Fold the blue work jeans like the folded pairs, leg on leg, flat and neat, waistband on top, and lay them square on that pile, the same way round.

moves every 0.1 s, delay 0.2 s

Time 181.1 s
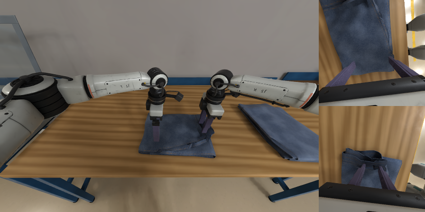C540 R558611339500600500496500400050e610536287 L498608334500600500496500400128e432536299 E500540

R512506499
R511507499
R510507500
R508507500
R506507500
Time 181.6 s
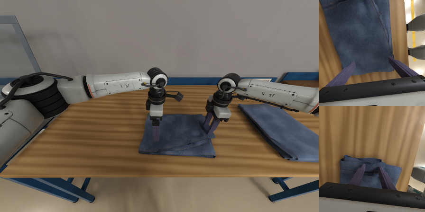C540 R565615339500600500496500400050e614538283 L498608334500600500496500400128e432536299 E500540

R505507500
R503507500
R502507500
hold
hold
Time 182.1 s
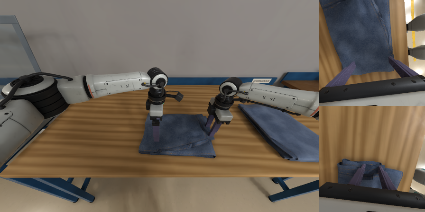C540 R567618339500600500496500400050e615539282 L498608334500600500496500400128e432536299 E500540

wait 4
R500501500
R500503500
R500504500
R500504500
R501504500
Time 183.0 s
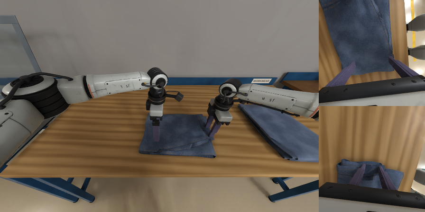C540 R568619339500600500496500400050e615540282 L498608334500600500496500400128e432536299 E500540

R501505500
R501505500
R500506500
R500507500e499499501
R501507500
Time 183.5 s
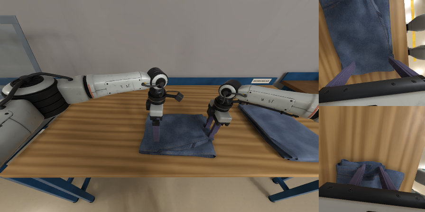C540 R568621339500600500496500400050e615540282 L498608334500600500496500400128e432536299 E500540

R501508500
R500501500
hold
hold
hold
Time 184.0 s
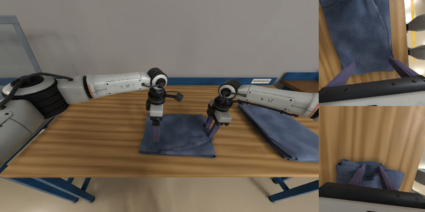C540 R567620339500600500496500400050e615540282 L498608334500600500496500400128e432536299 E500540

R501502500
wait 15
R501498499
R501493499
R500487499
R499482500
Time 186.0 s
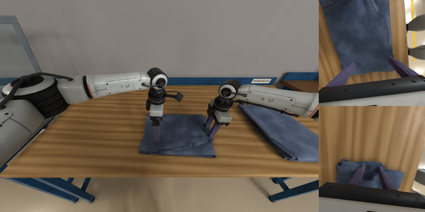C540 R568620339500600500496500400050e615539282 L498608334500600500496500400128e432536299 E500540

R496479502
R493480503
R491485503
R492490503
R496495502
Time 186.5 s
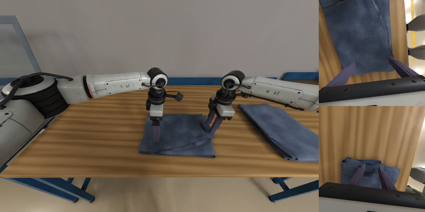C540 R566611339500600500496500400050e615536282 L498608334500600500496500400128e432536299 E500540

hold
hold
hold
R499503501500500500530 L501503500
R498506502 L503506500
R497509504 L506509501
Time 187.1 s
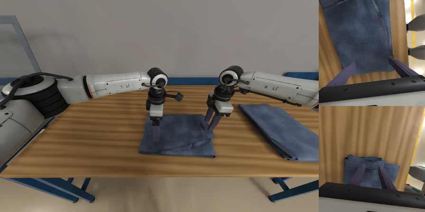C540 R564608340500600500496500400050e613535284 L498608334500600500496500400128e432536299 E500540

R496512505 L507512501
R496513505 L508513501
R496512505 L508513501
R496509504 L506510501
R498506503 L504507501
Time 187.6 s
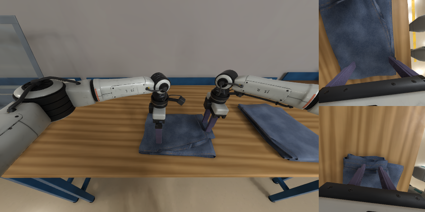C540 R562613342500600500496500400050e611537286 L502613334500600500496500400128e436539300 E500540

R499503501
L500501500
hold
hold
hold
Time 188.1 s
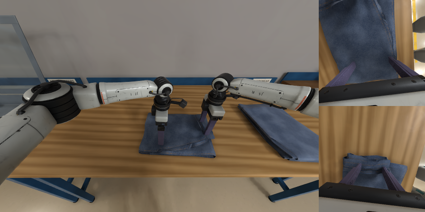C540 R561616343500600500496500400080e610539287 L503616335500600500496500400128e438541300 E500540

hold
L500501500
R500502500 L500502500
R500504500 L500503500
R500504500 L500504500
R500503500 L500504500
R500504500 L500503500
R500504500 L500503500
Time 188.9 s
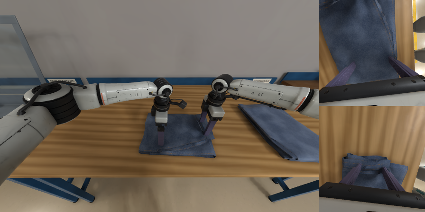C540 R561617343500600500496500400080e610539287 L503618335500600500496500400128e438541300 E500540

R500504500 L500504500
R500504500 L500504500
R500504500 L500503500
R500504500 L500503500
R500505500 L500504500
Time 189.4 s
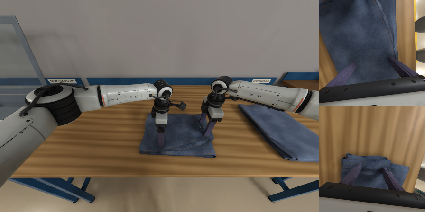C540 R561619343500600500496500400080e610540287 L503620335500600500496500400128e438543300 E500540

R500505500 L500504500
R500505500 L500504500
R500506500 L500504500
R501507500 L500505501
R500500500 L500500500
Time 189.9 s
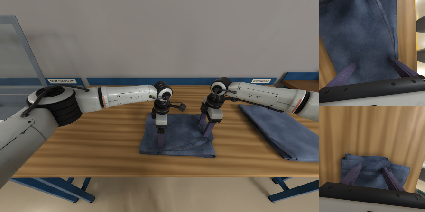C540 R561620344500600500496500400080e609540287 L503621335500600500496500400128e438543300 E500540

L500499500
hold
R501502500
hold
hold
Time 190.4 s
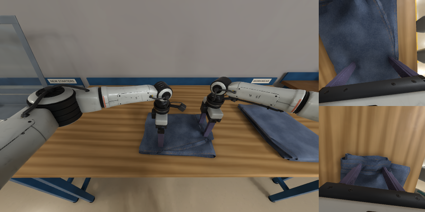C540 R561620344500600500496500400080e609540287 L503621335500600500496500400128e438543300 E500540

hold
R501503499 L500502500
R501504499 L500503500
R500504500
R500504500
R501505500 L500503501
L500503500
R500504502500498500500 L500503499500498500500
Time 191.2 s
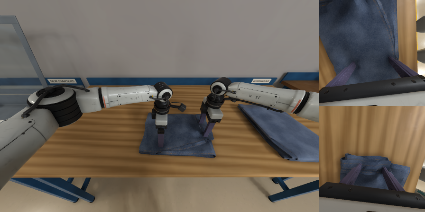C540 R561620344500600500496500400080e609541287 L503621335500600500496500400128e438544300 E500540

R500505504500496500500 L500503498500497500500
R500505506500496500500 L501503496500496500500
R500504507500495500500 L501504496500495500500
R500505508500494499500 L501504495500494500500
R499505509500493499500 L501504494499493500500
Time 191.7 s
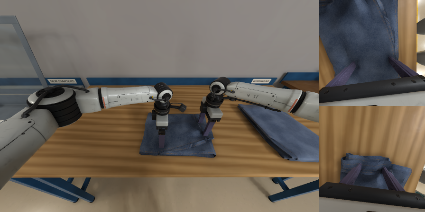C540 R561621345499600500501500400080e608541288 L504622334500600500501500400128e438544300 E500540

R499504510501493500500 L502504493499492500500
R499505511501492500500 L502505493500491500500
R498505512501491500500 L502504492500490500500
R497504513501490500500 L503504492499489500500
R496505514501489500500 L504504492499488500500
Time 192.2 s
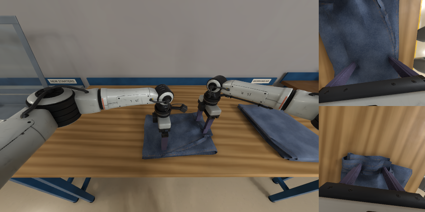C540 R560621350500600499515499401080e604542291 L505622331500600501514501401128e437544300 E500540

R496505514501489500500 L504504491500488500500
R495504514501489500500 L504504491500488500500
R495505514501489500500 L504504492499488500500
R494505513501489500500 L505505492499489500500
R494504512501490500500 L505505492500489500500
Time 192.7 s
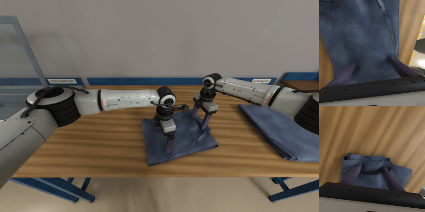C540 R557621356500600499534499406080e598542294 L507622327500600501534500406128e437544300 E500540

R494505511502491500500 L505504493500490500500
R494505510502491500500 L505504494499490500500
R495505509501492500500 L504505494499491500500
R495505509501493500500 L504505495500493500500
R495505508501494500500 L504504496500494501500
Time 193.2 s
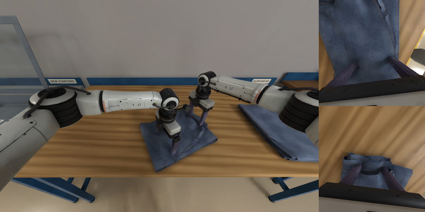C540 R554621361500600499550499413080e591543297 L509622324501600500550500413128e438544300 E500540

R496505506501495501500 L503504496499494501500
R497505505501495501500 L503505497499494500500
R497505505501496501500 L503505497500495500500
hold
hold
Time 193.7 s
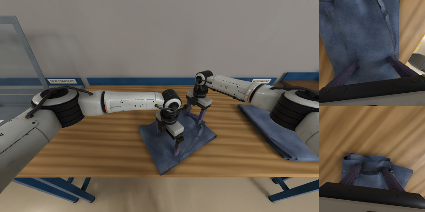C540 R551621364500600499558499419080e586544299 L511622323500600500558500418128e440544300 E500540

hold
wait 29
R499506503501498500500 L501505498499497500500
R497506504501497500500 L502505497499496500500
R496505505501496500500 L502505497500495500500
R496505505501496501500 L502505497500495500500
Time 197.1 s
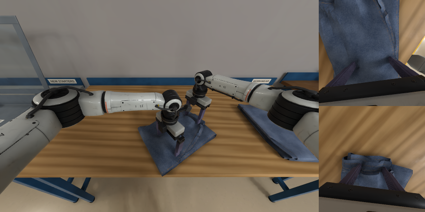C540 R551621365501600499560499420080e585544299 L511622322500600500560500420128e440544300 E500540

R496506505501495501500 L502505496500495500500
R495506504501495501500 L503505496499494500500
R494506504501495500500 L503505495499494501500
R493506504501494500500 L503505494499494501500
R492506504501494501500 L503505494500493500500
